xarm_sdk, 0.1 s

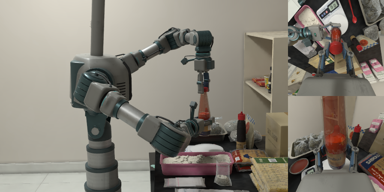R 458 129 177, 46 89 0, 89 -46 1, 55. L 450 118 315, 1 1 -100, 52 85 1, 35. Base. Camera 406 -1497 627, -13 97 -20, 99 13 -4
right.set_servo_cartesian([457.5, 129.0, 177.3, 79.6, -89.7, 163.3])
right.set_gripper_position(484)
left.set_servo_cartesian([450.3, 118.5, 315.2, 179.4, 0.1, 148.8])
left.set_gripper_position(309)
base.move(0.0, 0.0, 0.0)

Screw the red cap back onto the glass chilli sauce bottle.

right.set_servo_cartesian([457.4, 129.0, 177.7, 62.0, -89.8, 181.3])
right.set_gripper_position(398)
left.set_servo_cartesian([449.8, 118.4, 316.0, 179.6, -0.4, 148.4])
left.set_gripper_position(224)
base.move(0.0, 0.1, 0.0)
